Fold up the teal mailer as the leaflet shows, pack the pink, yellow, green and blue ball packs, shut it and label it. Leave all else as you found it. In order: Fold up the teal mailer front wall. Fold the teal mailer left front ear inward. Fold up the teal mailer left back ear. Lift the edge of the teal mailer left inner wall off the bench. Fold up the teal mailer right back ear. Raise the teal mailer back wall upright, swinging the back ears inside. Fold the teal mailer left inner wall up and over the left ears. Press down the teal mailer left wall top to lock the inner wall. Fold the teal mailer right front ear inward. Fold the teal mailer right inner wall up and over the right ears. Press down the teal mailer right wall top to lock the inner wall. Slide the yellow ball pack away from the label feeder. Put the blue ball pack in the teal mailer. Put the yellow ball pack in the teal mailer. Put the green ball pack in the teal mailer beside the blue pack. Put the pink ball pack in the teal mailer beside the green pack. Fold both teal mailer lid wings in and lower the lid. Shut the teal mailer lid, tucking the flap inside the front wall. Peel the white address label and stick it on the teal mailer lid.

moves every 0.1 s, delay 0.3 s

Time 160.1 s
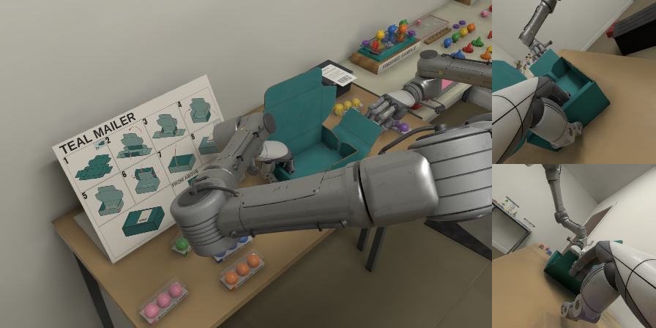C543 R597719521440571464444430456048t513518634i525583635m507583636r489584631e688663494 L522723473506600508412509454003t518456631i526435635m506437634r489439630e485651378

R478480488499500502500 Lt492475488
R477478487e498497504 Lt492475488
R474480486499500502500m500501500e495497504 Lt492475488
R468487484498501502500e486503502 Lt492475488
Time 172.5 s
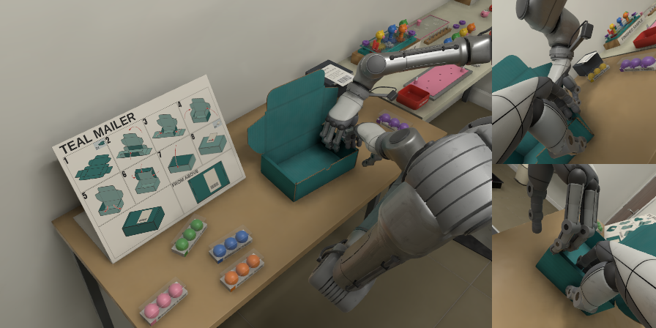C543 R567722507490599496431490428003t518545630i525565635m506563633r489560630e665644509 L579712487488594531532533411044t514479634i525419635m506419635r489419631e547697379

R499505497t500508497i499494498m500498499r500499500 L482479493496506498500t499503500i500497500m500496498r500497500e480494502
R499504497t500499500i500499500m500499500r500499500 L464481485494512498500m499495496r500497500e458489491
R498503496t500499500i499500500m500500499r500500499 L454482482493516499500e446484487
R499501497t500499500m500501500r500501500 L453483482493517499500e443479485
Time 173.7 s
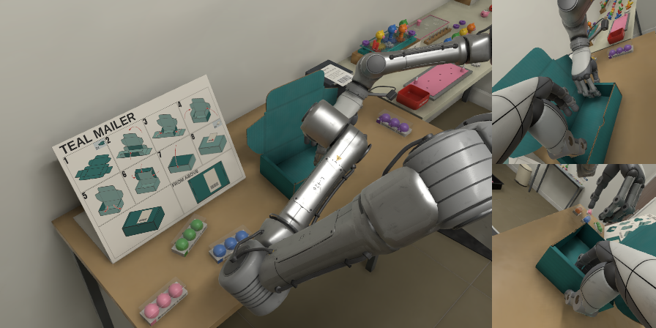C543 R566721507490599495431490428019t516536632i526572635m506570634r489568630e665643510 L544695469500599511488511401050t513482634i525416635m506416636r489416631e502677364

R516469506502509496500t499497500i500501500m500501500r500501500 L466499463495514500500
R529483518t499495500i500503500m500503500r500503500 L465499464495514500500
R537492524499501500500t499491500i500508500m500508500r500509500 L470499470496508500500
R540493526499501500500t498490500i500510500m500510500r500510500 L475501475497501500500
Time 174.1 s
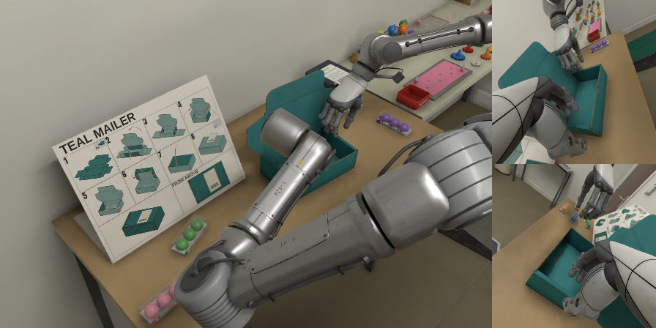C543 R567703506498600500419499442037t514525634i525579635m506578635r489578631e671629514 L529694453499600506467505406050t513482634i525416635m506416636r489416631e487660346

R540493526t498490500i500511500m500511500r500511500 L481503482498492500500
R537494526500501499500t498489500i500511500m500511500r500511500e521489497 L485504487499485501500
R520497532t498489500i500510500m500511500r500511500 L488505490500482501500
R502501541t498489500i500510500m500511500r500510500 L488505491500481500500
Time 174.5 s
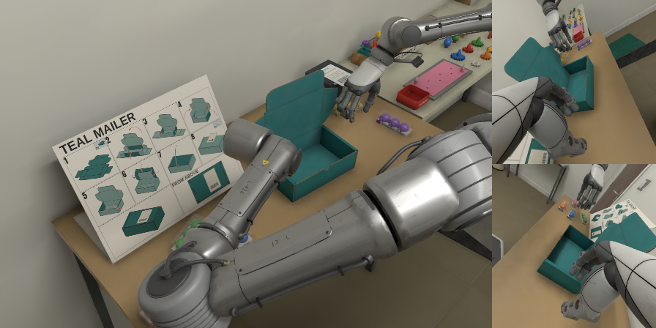C543 R582697516499600500417500445051t513518634i525585635m506585635r489585631e684623514 L515694439500600500455500411050t513482634i525416635m506416636r489416631e480642332

R493504545t498489500i500510500m500511500r500510500 L487506492500481500500
R491504545t498490500i500510500m500510500r500510500 L488506491500482501500
R492506543501501500500t499490499i500508500m500510500r500511500 L489504491500482501500
R491510541501502500500t499490497i500510497m500510498r500511498 L489504490500482501500
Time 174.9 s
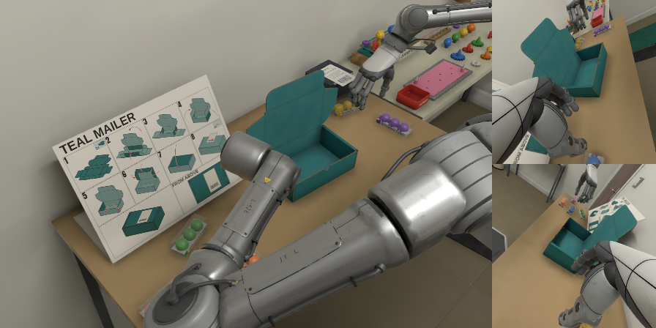C543 R591696530500600500416500446079t511504634i525599636m506599635r489599631e687622513 L509696434500600500479500402050t513482634i525416635m506416636r489416631e484644324

R488516539501503500500t499491496i500509496m500510497r500509496e453512501 L489504490500481501500
R487521534501505500500m500506497e451512499 L489505491500481500500
R491515521 L488505491500482500500
R497505507r500501500 L488504491500482501500
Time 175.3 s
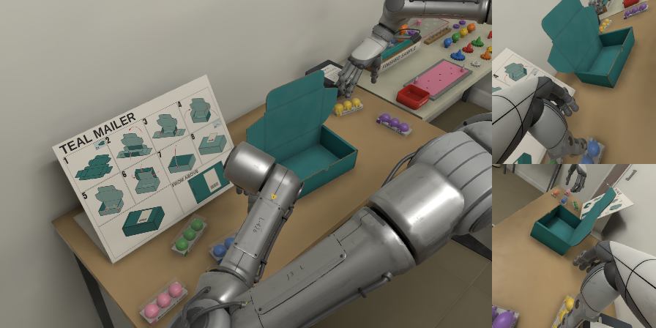C543 R586700552499600499415499447104t509489632i525614634m506615634r488615630e668628515 L503698430499600500511500401050t513482634i525416635m506416636r489416631e491652317

L489503490500482501500
L490504490500482501500
L489504491500482501500
L489504492500482501500
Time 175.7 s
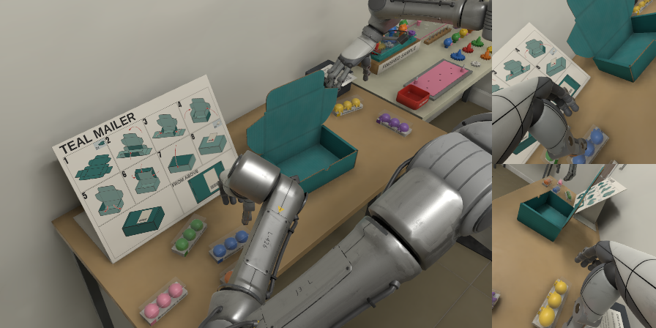C543 R583706560499600499413499450104t508484630i525619632m506619632r488619628e660630514 L497700427500600500535500406050t513482634i525416635m506416636r489416631e495657315

L493503495500489500500
hold
hold
L501499499500500501500
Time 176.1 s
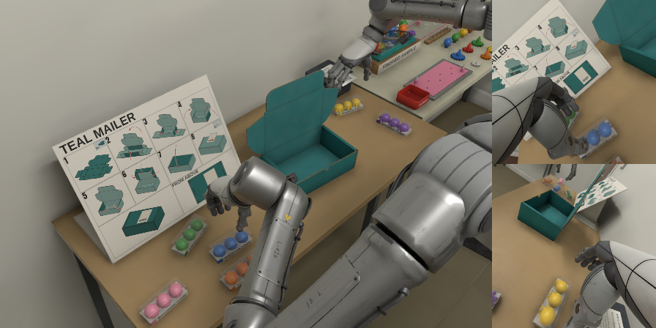C543 R583706560499600500413500450104t508484630i525619632m506619632r488619628e660630514 L492702423499600500560500420050t513482634i525416635m506416636r489416631e501664314

hold
hold
hold
hold
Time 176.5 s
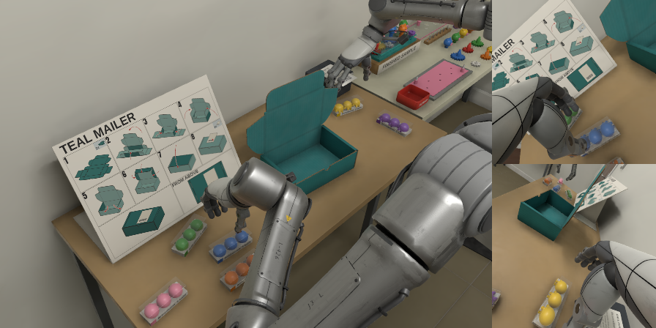C543 R583706560500600500413500450104t508484630i525619632m506619632r488619628e660630514 L492703422499600500562500422050t513482634i525416635m506416636r489416631e501665314

L502499500
R502499498
L502499499
hold
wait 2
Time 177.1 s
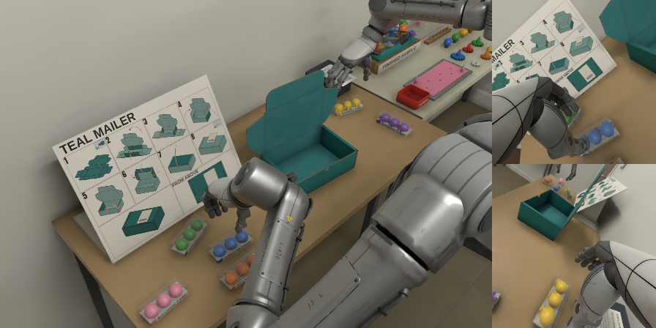C543 R583706560500600500413500450104t508484630i525619632m506619632r488619628e660630514 L492703423499600500562500422050t513482634i525416635m506416636r489416631e501665315

R501518498500502500500 L501511500
R501535498500504500500 L500523500500501500500
R501533498 L500528500
R500522499 L500527499
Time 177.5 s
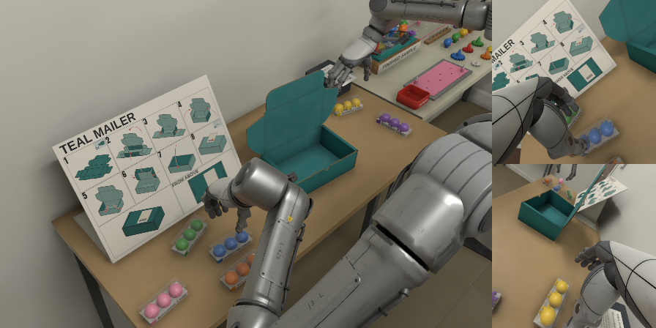C543 R583706560499600500413500451104t508484630i525619631m506619632r488619628e661630514 L492703422499600500562501422050t513482634i525416635m506416636r489416631e501665314

R501516499 L501521498
R501514498t500502501i500497501m500498501r500498501 L502515499
R501508498t501506503i500494503m500495503r500495503 L501512499
Rt501509504i500491504m500492503r500492503 L500512499
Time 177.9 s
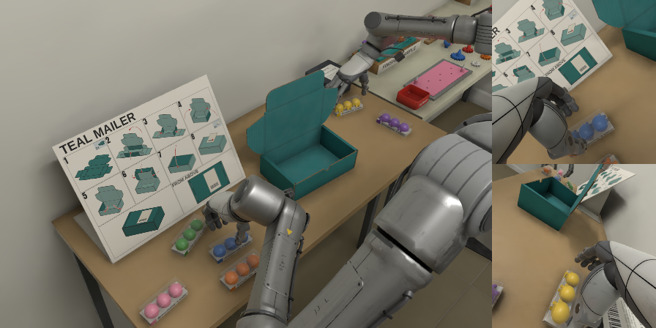C543 R583720560500600500412499453104t508484630i525619631m506619632r488619628e656637512 L492715423499600500562500421050t513482634i525416635m506416636r489416631e506669314

Rt501510503i500490503m500490502r500490502
Rt500501500i500501500m500501500r500495501 L501501499
R501499499t500505501i499500500m500502500r500499500
Rt499508502i499497501m500501500 Lt501496500i500503500m500504499r500503500
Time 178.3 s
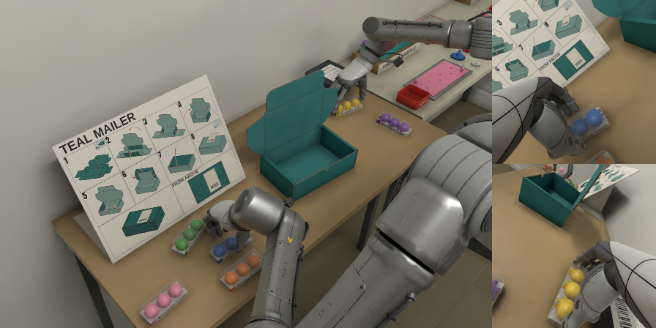C543 R583723559500600500411500453104t509489633i525613635m506612635r489612631e653639511 L492721422499600500562500421050t513482634i525416635m506416636r489416631e509672313

Rt499509502i499493502 Lt501495500i500504500m500506499r500505500
Rt499509502i500492502m500495501 Lt501495500i500504500m500505500r500505500
Rt499511503i500490503r500496500 Lt501496500i500504500m500504500r500505500
Rt499511503i500490503 Li500504500m500504500r500505500
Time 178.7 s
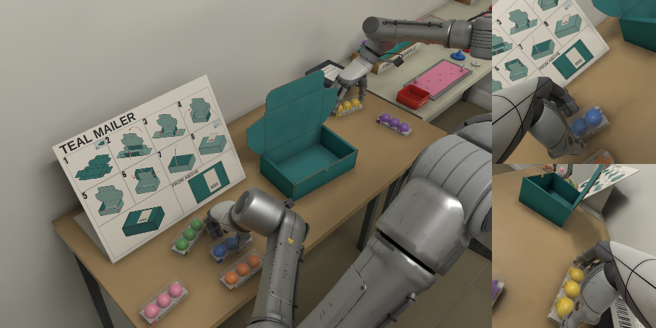C543 R583723560500600500411500453104t509492633i525613634m506612635r489610631e653639511 L492721422499600500562500421046t514480634i525418635m506418635r489418631e509672313

Rt499512503 Lt500497500i500504500m500505500r500505500
Rt499513503 Lt500497500i500504500m500504500r500505500
Rt499514503i499491502 Lt500502500i500504500m500499500r500505500
Rt499513503 Li500504500m500499500r499500500
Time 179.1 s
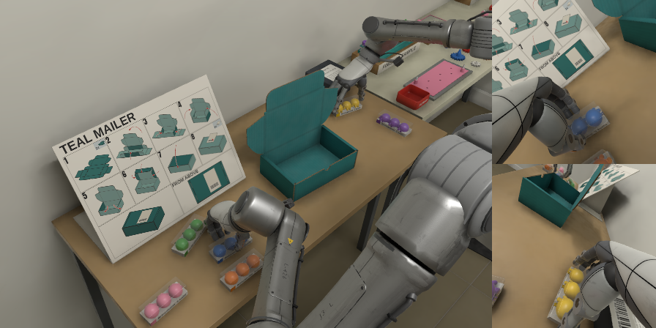C543 R583723560500600500411500454104t509490633i525612635m507610636r488607631e653639511 L492721422499600500562500421036t514475634i525423635m506424635r489424631e509672313

Rt499513503 Lt500495500i500500499m500501500r500501500
Rt499513503i499493502 Lt501489498i500500499m500503499
Rt499513503 Lt501486497i500503499m500504499r500502499
Rt499513503 Lt501489498i499505499r500503499
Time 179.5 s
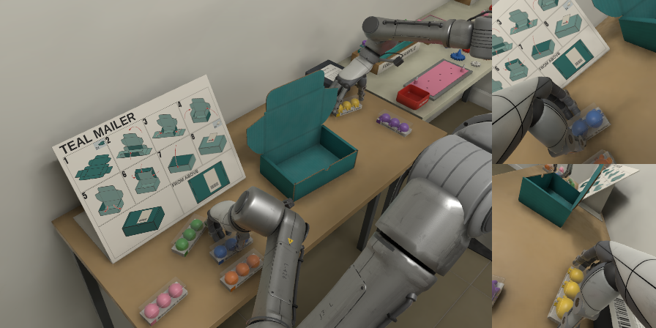C543 R583723560500600500411500453103t509491633i525611635m507610636r488607631e653639511 L492721422499600500562500421036t514478634i525427635m506425635r488427631e509672313

Rt499513503 Lt500490498i499506499m500504499
Rt499513503 Lt500491498
Rt499513503 Lt500490498
Rt499513503 Lt500490498
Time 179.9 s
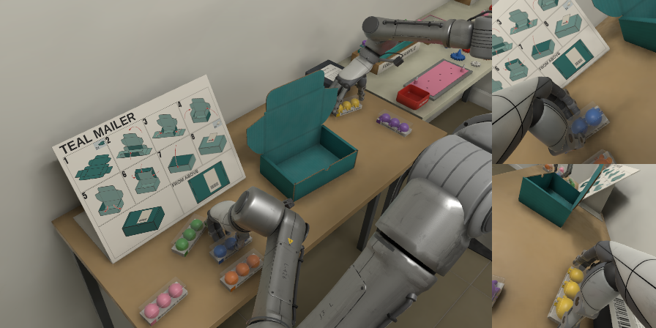C543 R583723560500600500411500453104t509491633i525612635m507610636r488607631e653639511 L492721422499600500562500421032t515474634i525426635m506426635r488427631e509672313

Rt499513503 Lt500490498
R501499499t499513503 Lt500490498
R501496499t499513503r501498501 Lt500490498
R505495494t499513503e511495502 L501495500t500490498
R512496484t498513503 L501487500t500490498
R518498477t498512503r501499500 L501476499t500490498
R520498474t498512503 L502464499t500490498
R515500480t498512502 L502457500t500490498
